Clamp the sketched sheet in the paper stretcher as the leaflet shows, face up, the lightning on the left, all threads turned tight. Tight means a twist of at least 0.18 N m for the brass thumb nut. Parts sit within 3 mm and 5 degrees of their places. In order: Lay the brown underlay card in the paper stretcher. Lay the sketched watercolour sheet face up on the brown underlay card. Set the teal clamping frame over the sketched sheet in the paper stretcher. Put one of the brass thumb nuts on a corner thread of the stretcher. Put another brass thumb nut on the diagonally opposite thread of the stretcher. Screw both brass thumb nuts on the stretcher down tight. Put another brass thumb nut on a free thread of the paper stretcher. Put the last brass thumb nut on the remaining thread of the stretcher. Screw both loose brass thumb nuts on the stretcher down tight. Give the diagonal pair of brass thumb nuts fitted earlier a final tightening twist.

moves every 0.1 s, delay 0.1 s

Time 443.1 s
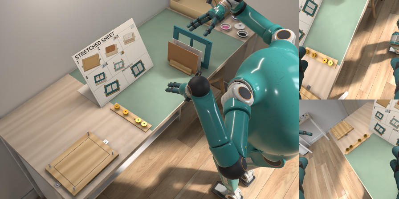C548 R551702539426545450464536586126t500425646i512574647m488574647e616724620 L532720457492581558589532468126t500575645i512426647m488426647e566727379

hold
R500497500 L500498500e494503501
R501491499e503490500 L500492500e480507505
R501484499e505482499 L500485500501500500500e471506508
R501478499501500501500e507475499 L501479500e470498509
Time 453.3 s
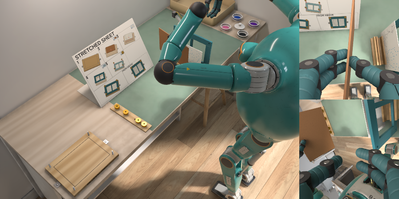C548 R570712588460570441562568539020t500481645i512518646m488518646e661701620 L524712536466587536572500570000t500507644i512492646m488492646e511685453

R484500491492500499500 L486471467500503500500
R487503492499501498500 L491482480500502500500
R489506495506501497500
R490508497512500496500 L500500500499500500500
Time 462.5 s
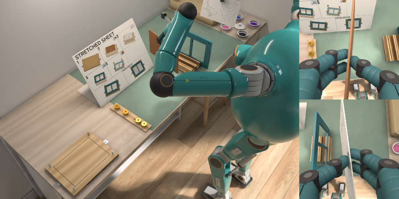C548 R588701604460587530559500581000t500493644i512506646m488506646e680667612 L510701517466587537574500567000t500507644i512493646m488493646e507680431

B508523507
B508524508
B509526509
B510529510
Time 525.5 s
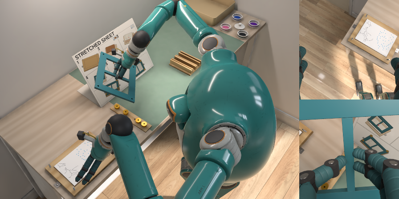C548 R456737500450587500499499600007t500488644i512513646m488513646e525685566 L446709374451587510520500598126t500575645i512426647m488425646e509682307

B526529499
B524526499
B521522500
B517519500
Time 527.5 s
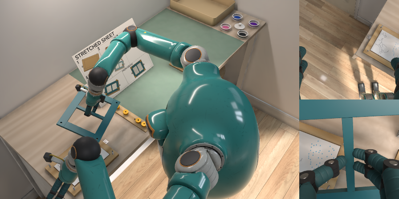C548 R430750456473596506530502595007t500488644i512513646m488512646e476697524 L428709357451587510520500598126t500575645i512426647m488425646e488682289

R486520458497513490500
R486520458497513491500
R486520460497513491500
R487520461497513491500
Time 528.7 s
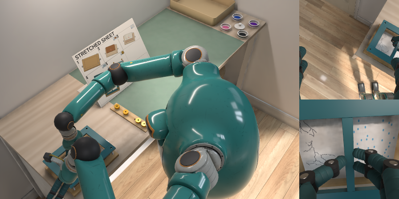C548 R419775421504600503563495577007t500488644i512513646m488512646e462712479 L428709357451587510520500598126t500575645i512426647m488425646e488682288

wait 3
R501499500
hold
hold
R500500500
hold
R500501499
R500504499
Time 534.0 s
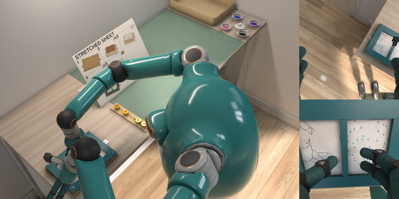C548 R421772424501600505560496580036t500472645i512526647m488526646e462710483 L428709357451587510520499598126t500575645i512426647m488425646e488682288

R513481541502488509500i500501500
R515484546503486510500
R516485548504485511500
R517485548504485511500
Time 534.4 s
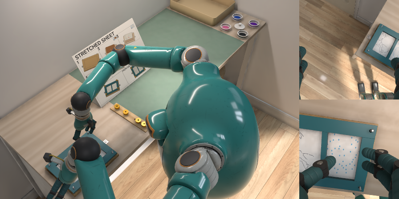C548 R425764438488599506548500588040t500471645i512528647m488528646e466705504 L428709357451587511520499598126t500575645i512426647m488425646e489682288

R517487548503485510500
R516487548503485511500
R516486548503485511500
R516486548503485511500
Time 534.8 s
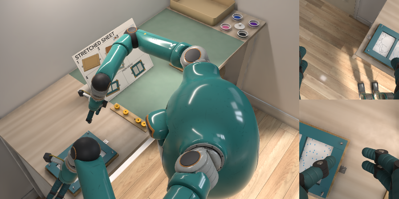C548 R433757461468594505523502597040t500471645i512528647m488528646e479699528 L428709357451587511520499598126t500575645i512426647m488425646e489682288

R516486548504485511500
R515487545504487510500
R510492528502492506500
hold
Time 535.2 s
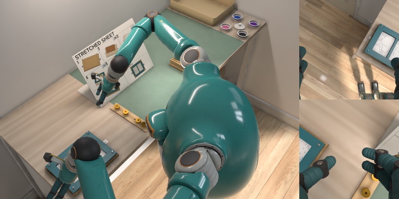C548 R439750481452588501502500600040t500471645i512528647m488528646e502691546 L428709357451587511520499598126t500575645i512426647m488425646e489682288

hold
hold
hold
hold
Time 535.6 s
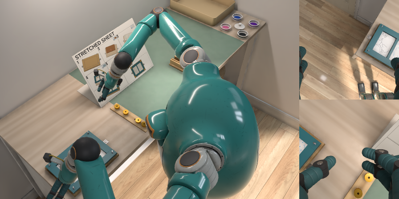C548 R440750484450587500499499600040t500471645i512528647m488528646e506690548 L428709357451587510520499598126t500575645i512426647m488425646e488682288

R510512504499502493500
R520524506498505486500
R524529507498506483500
R524529507498506483500
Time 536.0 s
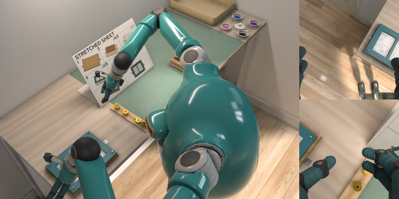C548 R443753485457590500501500600040t500471645i512528647m488528646e506691549 L428709357451587510520500598126t500575645i512426647m488425646e488682288

R525530507498506482500
R525530507498506482500
R524529507498506483500
R523527506499505484500
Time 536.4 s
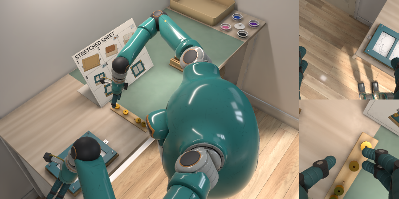C548 R455768488484599501512501599040t500471645i512528647m488528646e506695549 L428709357451587510520500598126t500575645i512426647m488425646e488682288

R514517504499503490500
hold
R501501500500500499500
R500500500
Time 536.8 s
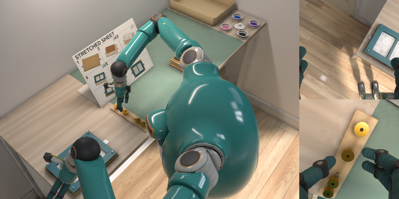C548 R462775490499600499517501599040t500471645i512528647m488528646e506698548 L428709357451587510520500598126t500575645i512426647m488425646e488682288

hold
R500501499
R504509497
R507518496
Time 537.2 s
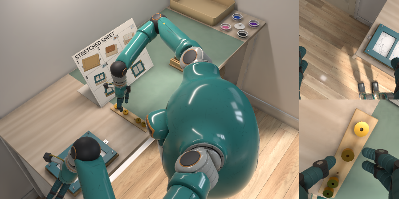C548 R462775490500600500517500599040t500471645i512528647m488528646e506698548 L428709357451587510520500598126t500575645i512426647m488425646e488682288

R506520497
R504518498e498507498
R503516498
R501513499
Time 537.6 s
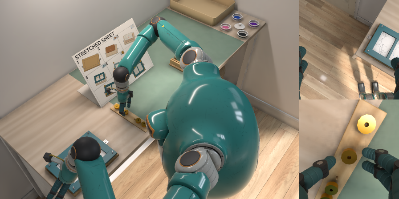C548 R465783489500600500517500599040t500471645i512528647m488528646e505702548 L428709357451587510520500598126t500575645i512426647m488425646e488682288

R500508500
hold
R500500500
Rt500504500i500496500m500496500
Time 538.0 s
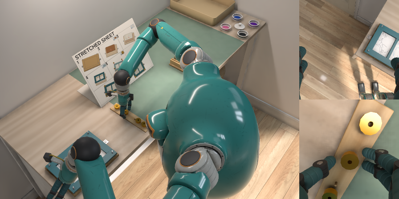C548 R465787488500600500517500599040t500471645i512528647m488528646e505704547 L428709357451587510520500598126t500575645i512426647m488425646e488682288

Ri500495500m500495500
Rt500504500
Rt500504500i500495500m500501500
Rt500504500i500495500m500501500
Rt500504500i500495500
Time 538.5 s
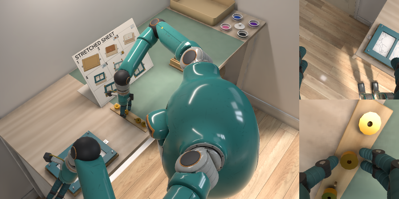C548 R465787489500600500517500599032t500475645i512523646m488526647e505704547 L428709357451587510520500598126t500575645i512426647m488425646e488682288

Rt500504500i500495500
Rt500504500i500495500
Rt500504500i500495500
Rt500502499i500498499m500497499
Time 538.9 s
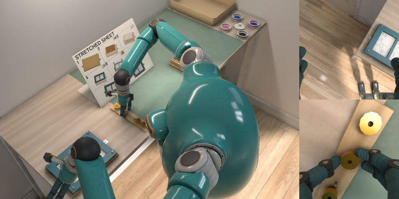C548 R465787488500600500517500599025t500480645i512518647m488526647e505704547 L428709357451587510520500598126t500575645i512426647m488425646e488682288

Rt500508497i500493497m500492498
Rt500515494i500488495m500487497
Ri500487495m500489497
Rt500508497i500490497m500497499
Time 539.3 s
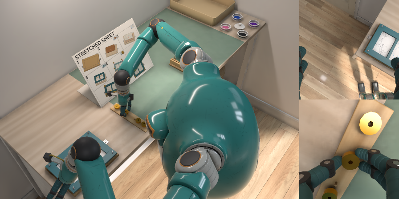C548 R465787488500600500517500599021t500482645i512517646m488522646e505704547 L428709357451587510520500598126t500575645i512426647m488425646e488682288

Rt500509497i500489496m500497499
Rt500511496i500487496m500495499
Rt500512495i500486495m500493498
R500498500t500513495i500485495 L501501503t500495501i500504500m500505501
R500489500t500514495m500493498 L508509518499504498500t500488501i500512500m500513501
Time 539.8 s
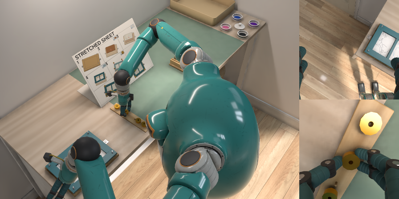C548 R465787488500600500517500599017t500483644i512517646m488519645e505704547 L428709357451587510520500598126t500575645i512426647m488426646e489682288

R500479501 L516518534497508497500t500488500m500513500
R497472504501500502500t500515494i500484494m500492498 L519522541496509496500t500491499i500510499m500511499
R494467507501499505500 L519523542496509496500t500493499i500510499m500510499
R490465512501497508500 L519523542496510496500t500494500i500511500m500511500
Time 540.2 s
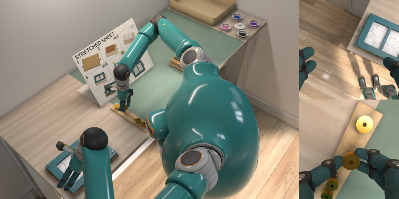C548 R464777489497600500517500599017t500484645i512517647m488519645e506699548 L435717372457589512530502595104t500562646i512440647m488441647e479686295

R486465516501496510500 L519523542497510496500t500494500i500512500m500512500
R481469521501495513500 L519522542497509495500t500494500i500512500m500513500
R476471525501495516500 L520523543496509495500t500493500i500511500m500512500
R475473527502495517500 L519523542496510496500t500492500i500512500m500512500
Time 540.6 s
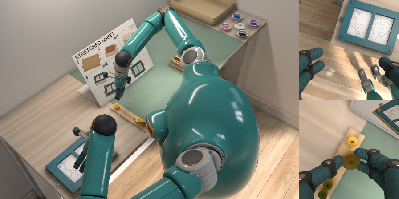C548 R456763497480598501510501599017t500483645i512517647m488519645e514689552 L443727390464593512544505590083t500555646i512454647m488455646e465692309

R476473528502494518500 L519523542497510496500t500491500i500512500m500512500
R476473527502494518500 L519523542497509496500t500491500i500512500m500512500e481503542
R477475526502495517500 L519522542497509496500t500491500i500505500m500505500e484496542
R485484516501497511500 L519522542497510496500t500491500i500505500m500505500e486502544
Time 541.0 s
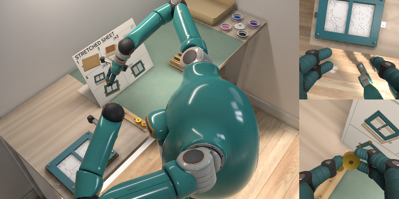C548 R445751509456590501502500600017t500483645i512516647m488518645e526681554 L451737408472595512556507582059t500544646i512467647m488469647e455696328

R495495506 L519523541497510495500t500489500i500504500
L519523541497509495500t500492500i500501500m500501500
L519522542497509496500t500495499i500506499m500506499
L520523542497510496500t500497500i500502500m500501500
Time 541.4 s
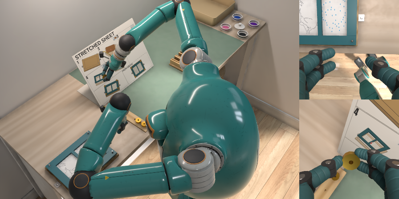C548 R442749512450587500500500600017t500483645i512516647m488518645e530678554 L459747426480598510568506573045t500533646i512470647m488471647e450699348

L520523541497510496500t500495499i500504499m500503499
L519523542497509496500t500487497i500508498m500507498
L519523541497509496500t500498500i500501500m500501500
L519523541497509496500i500497501m500497501
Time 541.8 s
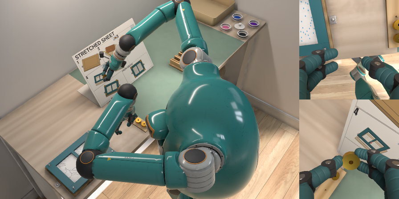C548 R442749512450587500500500600017t500483645i512516647m488518645e530678554 L468757445488599507578505562031t500525644i512477645m488477645e450704368

L519523541497510496500
L520523542497510496500
L519522542497509496500
L519522541497509496500
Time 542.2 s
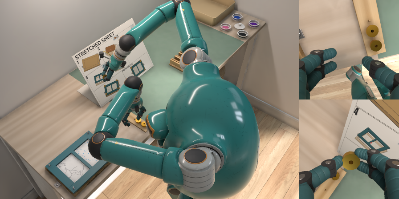C548 R442749512450587500500500600017t500483645i512516647m488518645e530678554 L475766461495600504585503552039t500529645i512473647m488473646e456708388

L518521538497509497500
L511513523498506498500
L504504508
hold
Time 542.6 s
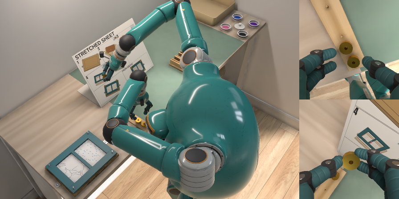C548 R442749512450587500500500600017t500483645i512516647m488518645e530678554 L482774476500600499591500541039t500529645i512472647m488473646e466711404

hold
L498510501
L496519503
L497521502
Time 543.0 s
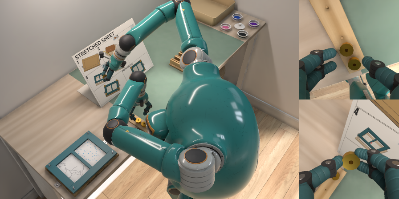C548 R442749512450587500500500600017t500483645i512516647m488518645e530678554 L482777476500600500591500541039t500529645i512472647m488473646e466711404

L498518501e504512499
L498515500
L499513500
L500507501
